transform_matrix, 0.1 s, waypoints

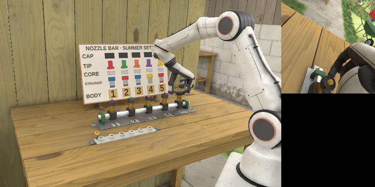R 519 -380 89, -1 -2 -100, -66 -75 2, 16, tips 23 41 154, 24 91 157, 9 64 89, -15 61 80, -31 59 72. Base. Camera 77 825 467, 48 -83 -29, -86 -51 5
matrix: 0.752 -0.659 -0.012 0.519 -0.659 -0.752 -0.016 -0.380 0.001 0.020 -1.000 0.089; gripper: 0.016; thumb: 0.023 0.041 0.154; index: 0.024 0.091 0.157; middle: 0.009 0.064 0.089; ring: -0.015 0.061 0.080; little: -0.031 0.059 0.072
base: 0.000 0.000 0.000

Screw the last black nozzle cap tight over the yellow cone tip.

matrix: 0.552 -0.834 -0.023 0.522 -0.834 -0.552 -0.007 -0.380 -0.007 0.023 -1.000 0.089; gripper: 0.017; thumb: 0.023 0.039 0.154; index: 0.024 0.092 0.156; little: -0.030 0.059 0.073
base: 0.000 -0.001 0.000
